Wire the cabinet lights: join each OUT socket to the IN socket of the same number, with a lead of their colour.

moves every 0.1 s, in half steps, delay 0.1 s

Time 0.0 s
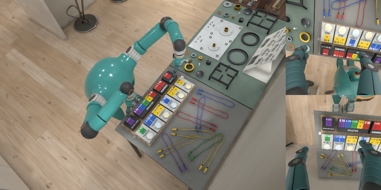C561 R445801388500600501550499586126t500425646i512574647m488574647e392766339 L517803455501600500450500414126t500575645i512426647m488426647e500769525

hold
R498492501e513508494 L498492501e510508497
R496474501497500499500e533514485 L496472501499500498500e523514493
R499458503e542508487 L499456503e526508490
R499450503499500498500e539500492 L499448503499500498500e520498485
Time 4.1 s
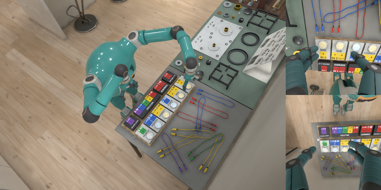C561 R439787407500600500560500580080t500447645i512544646m488544646e391765361 L533828437500600501440501420082t500554646i512455647m488455647e517777511

Rt500509500i500495500m500495500 L523618455t500491500i500512500m500512500
Rt500509500i500495500m500495500 L517620467t500491500i500512500m500512500
Rt500509500i500496500m500496500 L512600479t500492500i500512500m500512500
Ri500499500m500499500 L507572487497498499500t500491500i500511500m500511500
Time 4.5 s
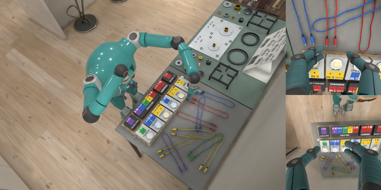C561 R439787407500600500560500580061t500458646i512536647m488536647e391765361 L538854428499600501440500420057t500543646i512469647m488469647e517791500

Rt500510499i500491499m500491499 L503538495t500489500i500506500m500506500
Rt500503500i500499500m500499500 Lt500488500i500504500m500504500
Rt500509499i500493499m500493499 L500498500t500488500
Rt500500501i500502500m500502500 Lt500490497i500509497m500509497
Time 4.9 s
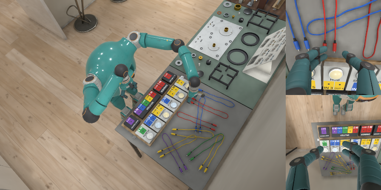C561 R439787407500600500560500580048t500466645i512531646m488531646e391765361 L539861427500600500441500419036t500530646i512477647m488477647e517796498

Rt500499500 Lt500496500i500501500m500501500
Lt500498500
Rt500499500 Lt500500501
Li500498500m500498500
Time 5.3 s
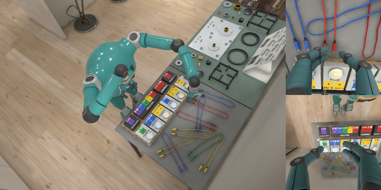C561 R439787407500600500560500580049t500466645i512532646m488532646e391765361 L539861427500600500441500419027t500523646i512479647m488479647e517796499

hold
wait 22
L501520496t500496499i500502500m500502500
L499540492t500483494i500512496m500512496
L500542494502498499500t500495498i500503499m500503499
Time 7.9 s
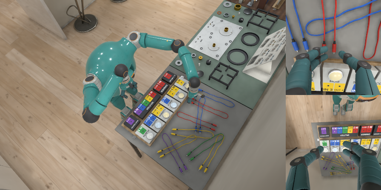C561 R439787407500600500560500580049t500466645i512532646m488532646e391765361 L539864426500600500441500419025t500521645i512479646m488479646e517797498

L501530497t500485494i500512496m500512496
L499524498t500507503i500497502m500497502
L500522500
hold
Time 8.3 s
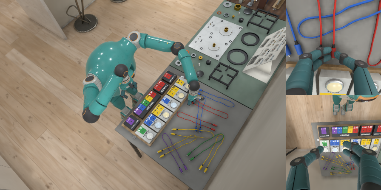C561 R439787407500600500560500580049t500466645i512532646m488532646e391765361 L538870425500600501442501419010t500513643i512486645m488486645e517801496

L502504499t500505502
Lt500504502i500497501m500497501
Lt500504502i500497501
Lt500505502i500496501m500497501
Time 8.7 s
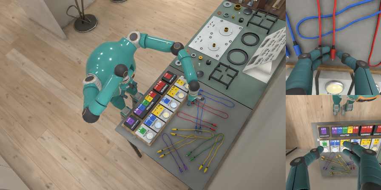C561 R439787407500600500560499580049t500466645i512532646m488532646e391765361 L539871425500600500442500419017t500517645i512483646m488483646e516801496

Lm500497501
Lt500506502i500497501
Lt500497501i500503501m500504501
Lm500504500
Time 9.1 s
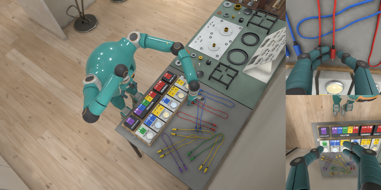C561 R439787407500600500560500580049t500466645i512532646m488532646e391765361 L539870425500600500442500419019t500518645i512482646m488482646e516801496

Lt500495500i500505500m500505500
L501508502t500494500i500506500m500506500
Lt500494500i500506500m500505500
Lt500499500i500506500m500503500
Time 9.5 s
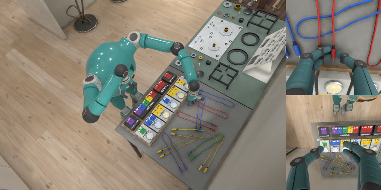C561 R439787407500600500560499580049t500466645i512532646m488532646e391765361 L538870425500600500442500419010t500514646i512486647m488487647e516801496

Lt500496499i500502499m500502499
Lt500493497i500504498m500505498
Lt500489495i500505497m500507497
Li500506497
